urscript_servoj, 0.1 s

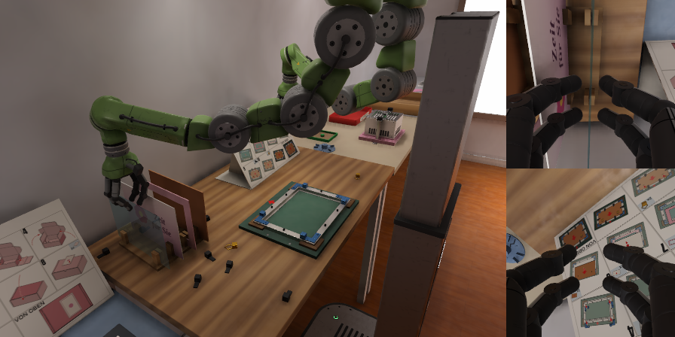R joints 15 -6 57 70 117 146 50, 518 -332 235, 12 -11 -99, 58 81 -2, 24, tips 18 -20 147, 18 20 147, -18 20 146, -18 -20 146. L joints 28 25 37 40 134 129 13, 563 449 188, 0 -1 -100, 5 100 -1, 15, tips 19 15 147, 18 -16 146, -18 -16 147, -18 16 147. Torso joints 839. Base. Camera -189 880 668, 54 -72 -44, -81 -58 -3
servoj([0.2625, -0.1000, 0.9892, 1.2145, 2.0434, 2.5485, 0.8724]) # right
rq_move(206) # right
set_thumb([0.018, -0.020, 0.147]) # right
set_index([0.018, 0.020, 0.147]) # right
set_middle([-0.018, 0.020, 0.146]) # right
set_ring([-0.018, -0.020, 0.146]) # right
servoj([0.4874, 0.4435, 0.6525, 0.6962, 2.3425, 2.2569, 0.2238]) # left
rq_move(224) # left
set_thumb([0.019, 0.015, 0.147]) # left
set_index([0.018, -0.016, 0.146]) # left
set_middle([-0.018, -0.016, 0.147]) # left
set_ring([-0.018, 0.016, 0.147]) # left
set_torso([0.839])
set_base([0.000, 0.000, 0.0000])

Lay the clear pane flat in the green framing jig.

set_thumb([0.018, -0.021, 0.147]) # right
set_index([0.018, 0.021, 0.147]) # right
set_middle([-0.018, 0.019, 0.146]) # right
set_ring([-0.018, -0.019, 0.147]) # right
servoj([0.4885, 0.4459, 0.6363, 0.6998, 2.3545, 2.2381, 0.2350]) # left
rq_move(239) # left
set_thumb([0.019, 0.010, 0.147]) # left
set_index([0.018, -0.012, 0.146]) # left
set_middle([-0.018, -0.011, 0.147]) # left
set_ring([-0.018, 0.011, 0.147]) # left
set_base([0.000, 0.000, -0.0001])
